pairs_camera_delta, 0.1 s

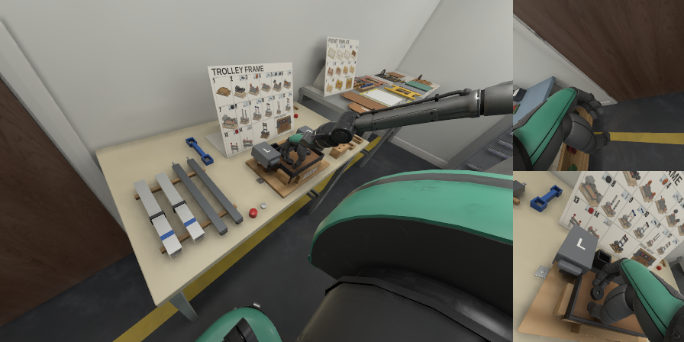R 120 -33 599, -16 71 69, -50 -66 56, 29, tips 15 26 124, 23 70 125, 6 69 125, -9 41 57, -22 41 52. L -601 265 -18, -16 70 69, 91 37 -17, 31, tips 15 -24 125, 24 -70 125, 6 -70 125, -10 -40 66, -21 -39 60. Base. Head -42 34. Camera 1199, 16 -70 -69

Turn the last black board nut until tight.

R: position x=+2 y=-2 z=+1 rotation rx=+2.3 ry=-7.7 rz=-7.6 grip=-4 thumb thumb_x=+0 thumb_y=+3 thumb_z=+0 index index_x=+0 index_y=-4 index_z=+0 middle middle_x=+0 middle_y=-3 middle_z=+0 ring ring_x=-1 ring_y=+0 ring_z=+9 little little_x=+1 little_y=-2 little_z=+8 | L: position x=+0 y=+0 z=+0 grip=-1 thumb thumb_x=+0 thumb_y=+0 thumb_z=+0 index index_x=+0 index_y=-1 index_z=+0 middle middle_x=+0 middle_y=+0 middle_z=+0 ring ring_x=+0 ring_y=+0 ring_z=+0 little little_x=+0 little_y=+0 little_z=+0 | base forward=+0 left=+0 turn_left=+0.0
